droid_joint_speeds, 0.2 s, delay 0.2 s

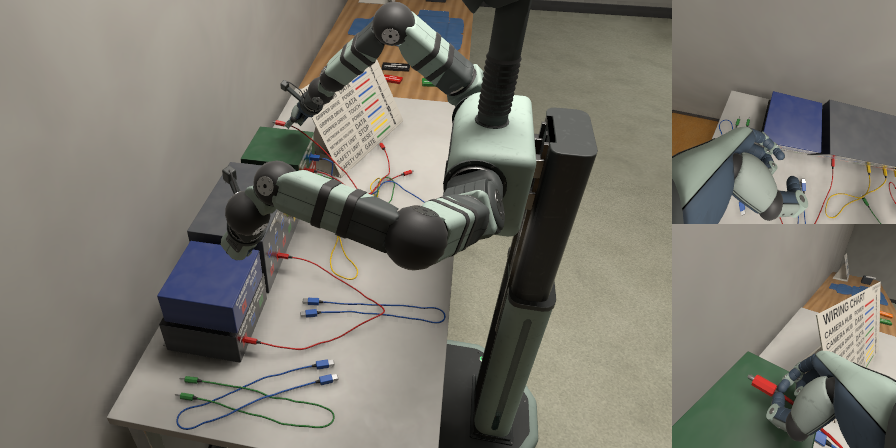R joints 138 -12 -10 106 11 -3 104, 594 -284 1024, 59 22 -78, 6 -97 -23, 0, tips 14 30 91, 16 44 92, 6 37 52, -8 36 47. L joints 154 61 36 91 61 -44 3, 480 316 1152, -11 -84 -53, -63 -35 69, 16, tips 14 -20 90, 14 -59 91, 5 -37 62, -8 -34 55. Torso joints 763. Base. Camera 138 1079 1867, 17 -74 -65, -98 -22 -1

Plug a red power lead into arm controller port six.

[-0.01, -0.01, 0.01, -0.01, 0.01, -0.01, 0.02, 1.00, 0.000, 0.000, 0.000, 0.000, 0.000, 0.000, 0.000, 0.000, 0.000, 0.000, 0.000, 0.000, -0.01, 0.00, 0.00, -0.01, -0.01, -0.01, -0.01, 0.80, 0.000, 0.000, 0.000, 0.000, 0.000, 0.000, 0.000, 0.000, 0.000, 0.000, 0.000, 0.000, 0.000, 0.000, 0.000, 0.00]
